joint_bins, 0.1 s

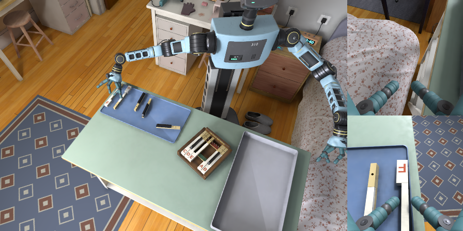R joints -46 24 82 73 84 -61 34, 67 -759 54, 58 -37 -72, -55 -84 -1, 112, tips 19 -88 118, 19 88 118, -19 17 131, -19 -16 131. L joints 38 51 -35 79 -121 48 -90, 662 366 125, 70 -15 -69, -20 -98 0, 112, tips 19 88 119, 19 -88 119, -19 -17 132, -19 17 131. Torso joints 736. Base. Camera 1061 -457 1254, -55 5 -83, 9 100 0

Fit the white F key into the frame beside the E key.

129 128 127 126 128 129 126 255 128 128 128 128 128 128 128 128 128 128 128 128 128 128 128 128 128 128 128 255 128 128 128 128 128 128 128 128 128 128 128 128 128 128 128 128
